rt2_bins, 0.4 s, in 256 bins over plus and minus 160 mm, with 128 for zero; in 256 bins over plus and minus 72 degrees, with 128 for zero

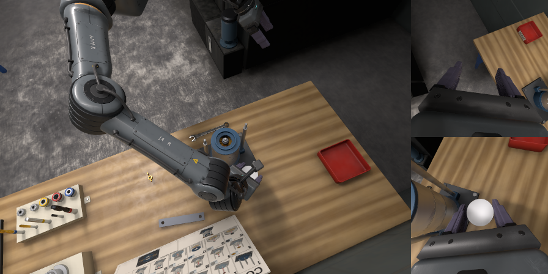R 528 -531 103, 31 56 -77, 87 -49 0, 57. L 515 -62 244, 64 -3 -77, -5 -100 0, 77. Base. Camera 474 -744 821, -15 40 -90, 98 20 -7

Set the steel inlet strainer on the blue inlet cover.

0 123 132 177 128 128 98 126 128 128 128 128 128 128 46 128 128 128
